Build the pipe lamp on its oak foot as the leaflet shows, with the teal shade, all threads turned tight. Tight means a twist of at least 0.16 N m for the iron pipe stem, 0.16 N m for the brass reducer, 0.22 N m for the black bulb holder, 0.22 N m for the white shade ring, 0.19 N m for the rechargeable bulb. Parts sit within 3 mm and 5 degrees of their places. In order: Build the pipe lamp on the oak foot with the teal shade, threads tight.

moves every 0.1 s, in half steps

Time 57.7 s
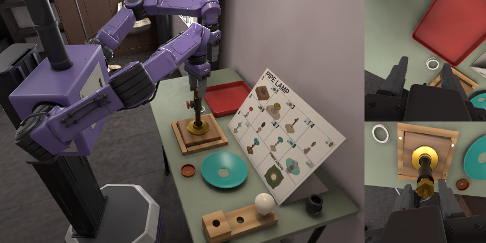C541 R509642452500600500565500424044e468585378 L526642522500600500565500424059e446590549

R500500500500366500500
R500502500500366500500e519548489
R499502498500366500500
R500500500500366500500e514546496
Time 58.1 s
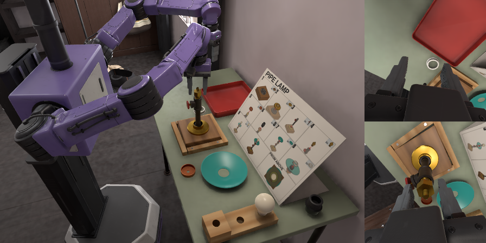C541 R509642452500600500600500503044e472594377 L526642522500600500565500424059e446590549

R500500500500366500500
R498500501500366500500e512548502
R498500501500366500500
R500500500500366500500e508550508
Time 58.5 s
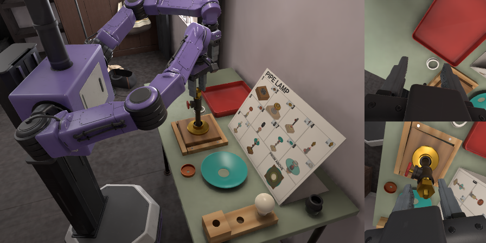C541 R509642452499600500560500580044e474602377 L526642522500600500565500424059e446590549

R500500500499366498500
R500502500500366500500e503548507
R500500500500366500500
R499500498500366500500e501530508
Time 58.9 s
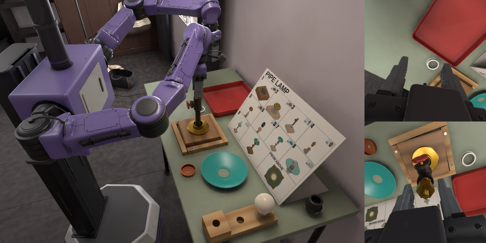C541 R509642452500600500475500597044e475611379 L526642522500600500565500424059e446589549

R500500500500366500500e499512503
R500500500500366500500e499506503
R500500500500366500500e499502498
R498500501500374500500
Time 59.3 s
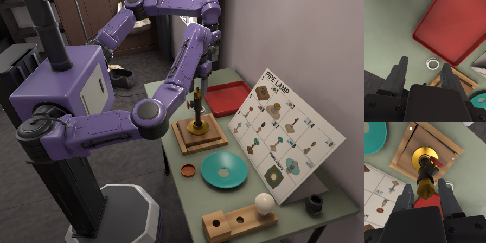C541 R509642452500600500409500541044e475613380 L526643522500600500565500424059e446590549

R500498500500414500500
hold
hold
hold
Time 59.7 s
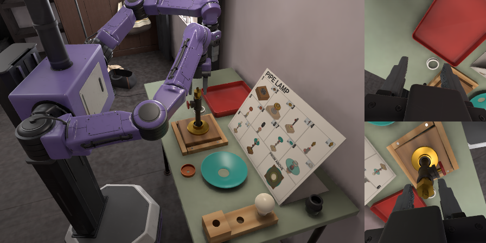C541 R509642452500600500400500504044e475614380 L526642522500600500565500424059e446590549

hold
R499500498500500500476
hold
hold
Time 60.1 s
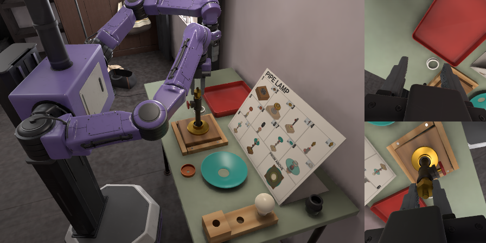C541 R509642452500600500400500504026e475614380 L526642522500600500565500424059e446590549

hold
R500500500500526500500
R498500501500570500492e500476489
R498500501500608500500e499464487
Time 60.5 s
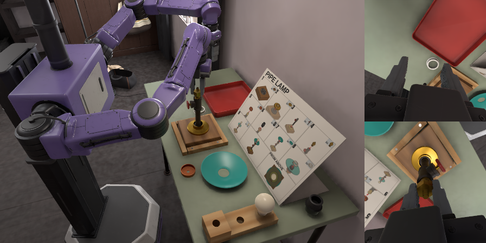C541 R509642452500600500405500532026e475612380 L526642522500600500565500424059e446589549

R500500500500624500500
R500500500500628500500e496460491
R500500500500628500500
R500500500500628500500e493462490
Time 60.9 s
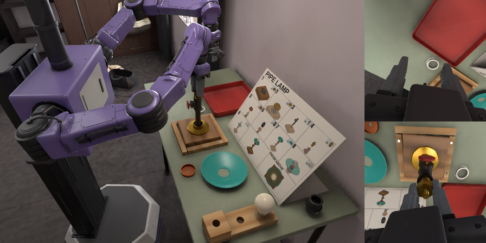C541 R509642452500600500462500592026e474604377 L526642522500600500565500424059e446590549

R500500500500628500500
R500500500499628498500e490456498
R500500500500628500500
R500500500500628500500e487458501
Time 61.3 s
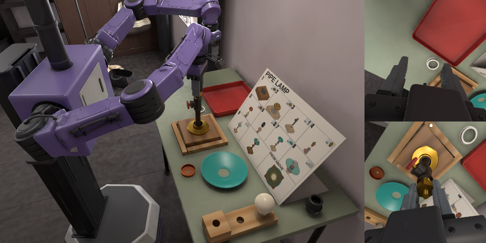C541 R509642452500600500545500589026e473596377 L526642522500600500565500424059e446590549

R500500500500628500500
R500500500500628500500e485460506
R500500500500628500500
R500500500500628500500e482462510
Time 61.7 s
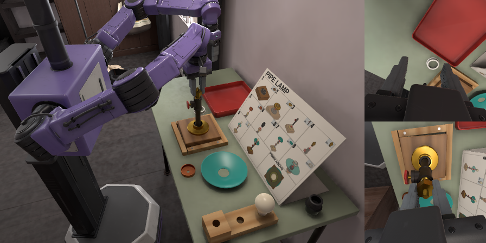C541 R509642452500600501597500525026e470588378 L526642522500600500565500424059e446590549

R500500500498628501500
R500500500498628501500
R500500500500628500500e477464517
R500500500500628500500
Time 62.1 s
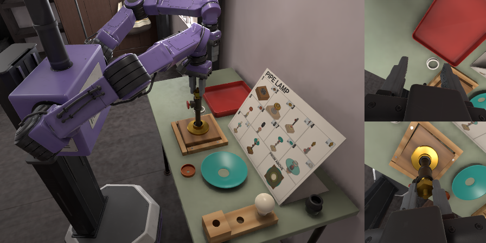C541 R509642452500600500582500443026e465580381 L526642522500600500565500424059e446590549

R500500500500628500500
R500500500500628500500e473468524
R500500500500628500500
R500500500500628500500
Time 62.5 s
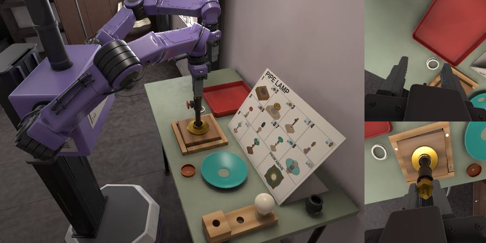C541 R509643452500600500511500401026e460574385 L526642522500600500565500424059e446590549

R500500500500628500500e472476527
R500500500500628500500
R500500500500626500500e482488519
R500500500500626500500e492494508
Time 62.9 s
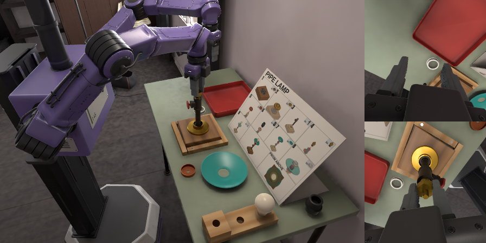C541 R509643452500600500433500426026e455570390 L526642522500600500565500424059e446590549

R500500500500628500500e500500500
R499500498500614500500e498498501
R499500498500586500500e498500501
R500500500500562500500e500500500
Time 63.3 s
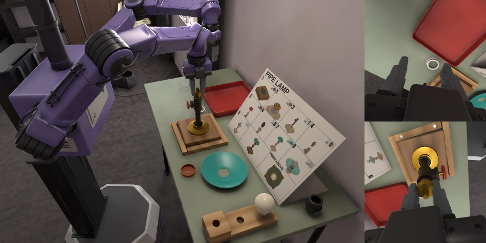C541 R509643452500600500401500485026e455570390 L526642522500600500565500424059e446590549

R500500500500552500500e502502499
R500500500500540500500
R500500500500524500500
hold
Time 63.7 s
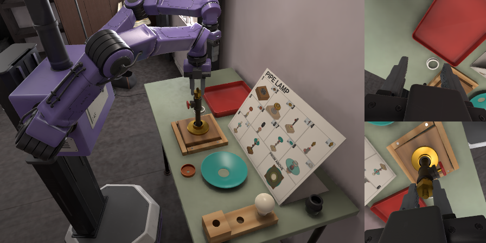C541 R509643452500600500400500505027e455570390 L526642522500600500565500424059e446590549

hold
hold
R499500498500504500540
R499500498500504500540
R499500498500504500540
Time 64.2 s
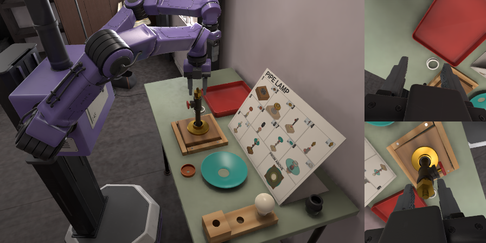C541 R509643452500600500400500506057e455570390 L526642522500600500565500424059e446590549

R500500500500504500521
hold
hold
R500486500
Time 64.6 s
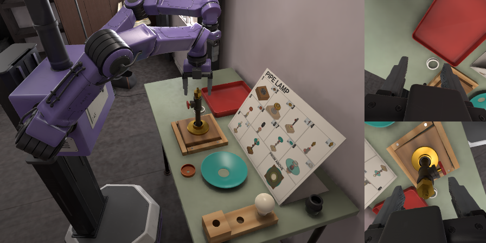C541 R509643452500600500400500508078e455570391 L526642522500600500565500424059e446590549

R500458500e497492493
R496454491
R493478473
R488520451
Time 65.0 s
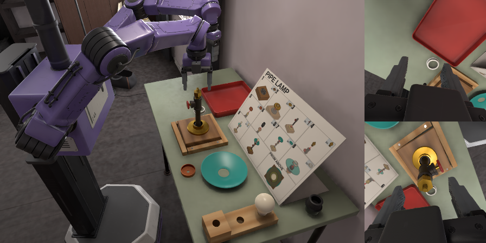C541 R509637450500600500400500508078e453567388 L526642522500600500565500424059e446590549

R485552430e484472459
R482576417500488500500e488476451
R479588407500468500500
R478594407500446500500
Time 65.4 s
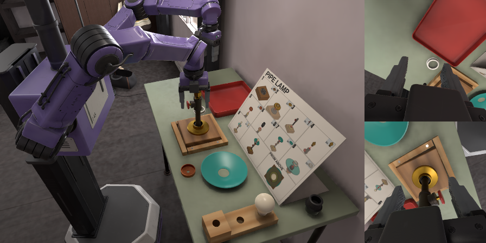C541 R506649435501600500400501499078e452563378 L526642522500600500565500424059e446590549

R478596407499428503500e526518419
R478596409498418501500e531530415
R478598409500416500500
R480598413500416500500
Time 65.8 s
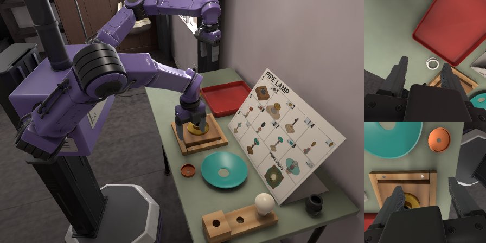C541 R501668418500600500413500450078e457568362 L526642522500600500565500424059e446590549

R479598415500414500500e527550425
R482590427498420501500e524552433
R484574444500428500500e520550446
R491550465500448500500e512534467
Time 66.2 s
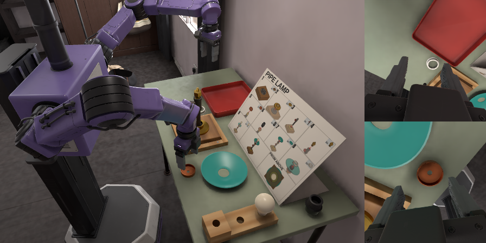C541 R498686403500600500451500413078e462577349 L526642522500600500565500424059e446590549

R495524483e506518484
hold
hold
hold
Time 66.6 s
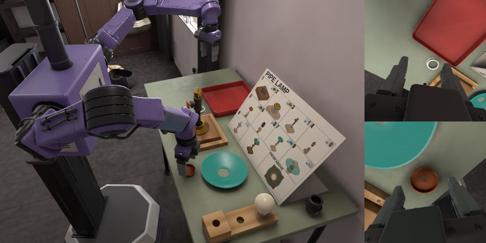C541 R497689401500600500461500408078e462579347 L526642522500600500565500424059e446590549

R503516501500500500500
R503534501
R501544502
R501538502
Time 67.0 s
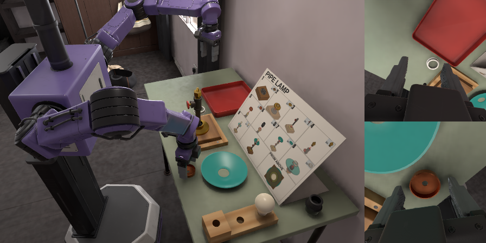C541 R498694401500600500462500408078e464582349 L526642522500600500565500424059e446590549

R500524500
hold
hold
hold
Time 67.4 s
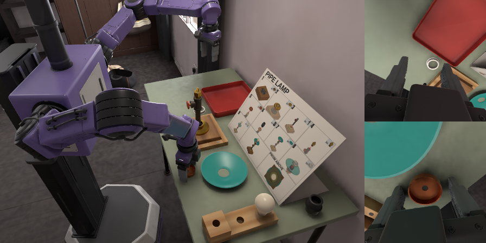C541 R498697401500600500461500408078e465583350 L526642522500600500565500424059e446590549

hold
R500500500500500500460
R500500500500500500460
R500500500500500500460
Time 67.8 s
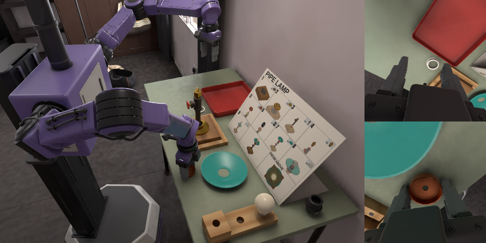C541 R498697401500600500461500408055e465583350 L526642522500600500565500424059e446590549

R500500500500500500490
R500496500500500500490
R500488500500500500490
R501464502500504500500e487484490
R502432506500512500500e475466487
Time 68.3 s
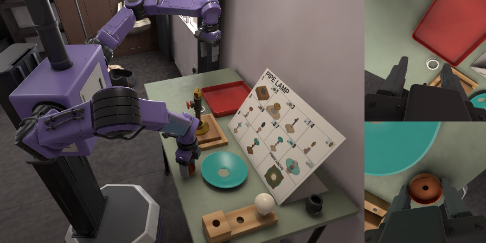C541 R498693402500600500460500408055e464582350 L526643522500600500565500424059e446590549

R504400514500522500500e466450491
R507380525498530501500e461440501
R512372538498534501500e461442517
R517372549498538501500e465446530
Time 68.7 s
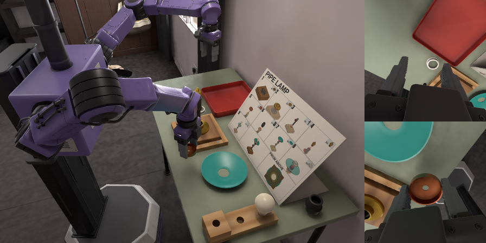C541 R500670407501600500443500418055e457572350 L526642522500600500565500424059e446590549

R522376560500538500500e471454543
R523380569501538502500e478460555
R527386578501538502500e485470565
R530392585500538500500e489478576
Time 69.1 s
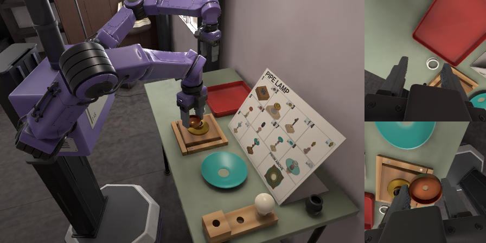C541 R504647420500600500423500436055e453564359 L526642522500600500565500424059e446590549

R533402592500536500500e495490585
R534414599500536500500e501502593
R532436595502534499500e507514593
R528464581501530497500e509524581
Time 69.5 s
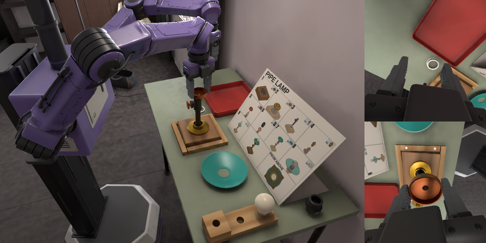C541 R511632438500600500411500455055e453563377 L526642522500600500565500424059e446590549

R520486557501520497500e509524557
R510498528e506514528
hold
hold
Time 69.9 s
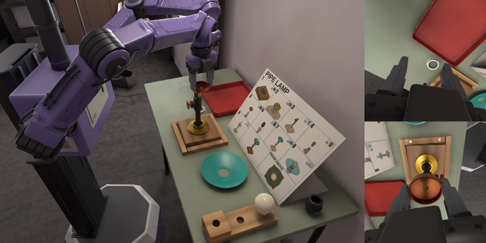C541 R513631444500600500408500461055e454567384 L526642522500600500565500424059e446590549

hold
hold
hold
R493502518
R485506537
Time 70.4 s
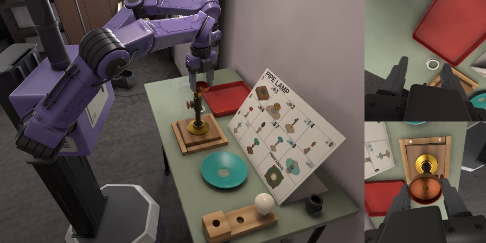C541 R512631445500600500408500461055e454567385 L526642522500600500565500424059e446590549

R482514545
R485520537
R492522521
R496520506
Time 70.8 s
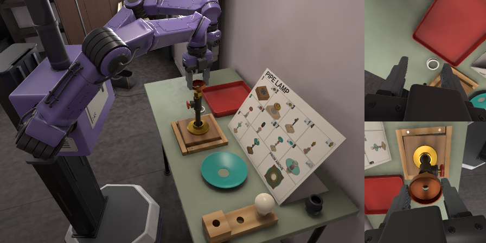C541 R510635452500600500408500461055e454568390 L526642522500600500565500424059e446590549

R499518498
R499518498
R500516500
R500516500
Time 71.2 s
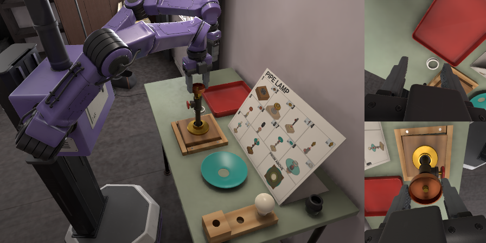C541 R509638452500600500408500461055e454569390 L526642522500600500565500424059e446590549

R500510500498500501500
hold
hold
hold
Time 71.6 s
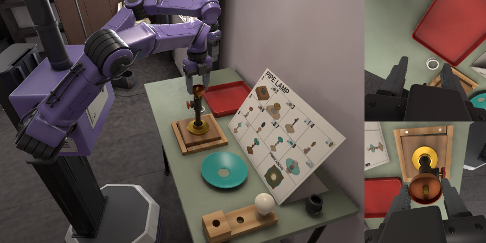C541 R510640452500600499408500461055e454569391 L526642522500600500565500424059e446590549

R500500500500500500515
hold
hold
hold
R499492498
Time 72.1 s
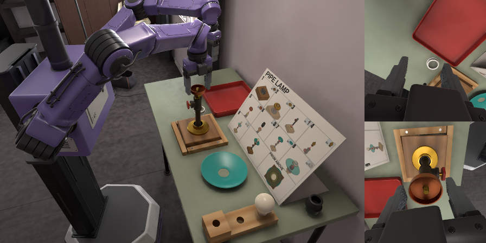C541 R510640452500600499408500461070e454570391 L526642522500600500565500424059e446590549

R499478498
R500458489500496500500
R500442470500486500500e495480467
R503440436500474500500e497472436
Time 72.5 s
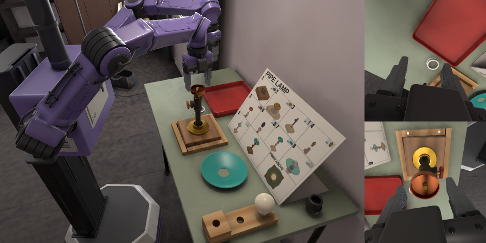C541 R510633450500600499409500458070e453567388 L526642522500600500565500424059e446590549

R507454395500464500500
R510478367501460502500
R509504355501460502500e493486377
R508532357500460500500e498504379
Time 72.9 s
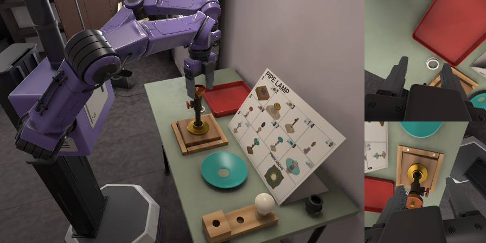C541 R511627427500600500423501437070e452562368 L526642522500600500565500424059e446590549

R508558366498460501500e501518386
R506570388498462501500e505528406
R506570417498466501500
R502552449498474501500
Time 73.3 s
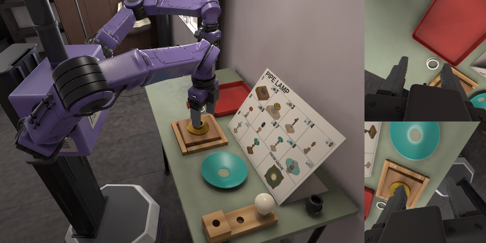C541 R512639405501600501441501419070e452566349 L526642522500600500565500424059e446590549

R501528476
hold
hold
hold
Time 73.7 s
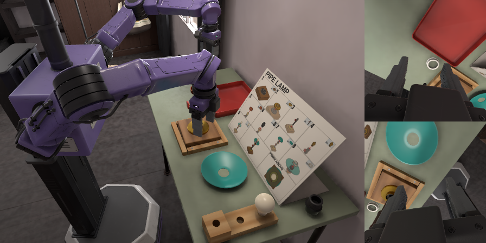C541 R513643402500600500446500416070e453568347 L526642522500600500565500424059e446590549

B501500501
B509500506
B522500515
B537501525
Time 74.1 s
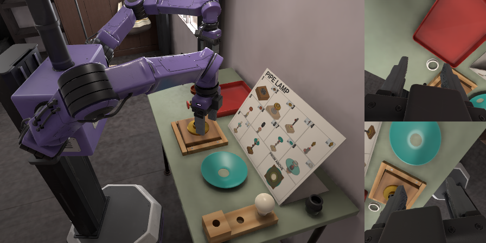C541 R516642404501600500447500415070e459568348 L527641524501600500566500425059e448590550

R511506504 B548501532
L508506503 B554502535
B554502536
L496498502 B549501532
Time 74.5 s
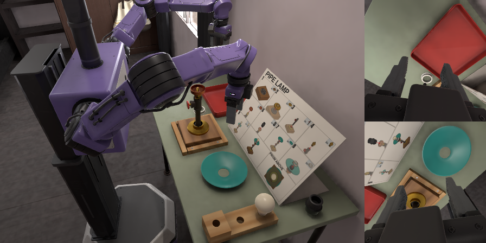C541 R542643419500600500456500410070e489568356 L540643539500600500574500433059e457590555

B538501524
B524500516
R494496496 L495496498
L494494496
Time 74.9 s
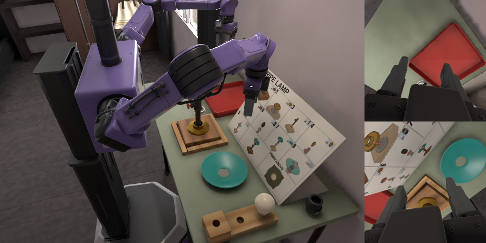C541 R554643426500600500461499408070e504568361 L547643546500600500577500436059e463590558

hold
hold
hold
hold
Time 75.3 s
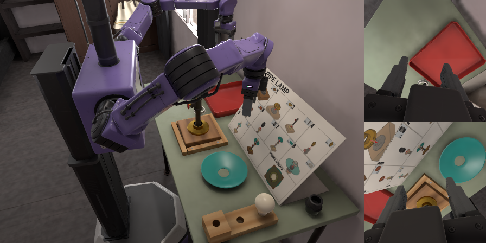C541 R553643426500600500461500408070e504568360 L546642546500600500577500436059e462590558

hold
hold
R498502475499486498492
R502508449498470496500
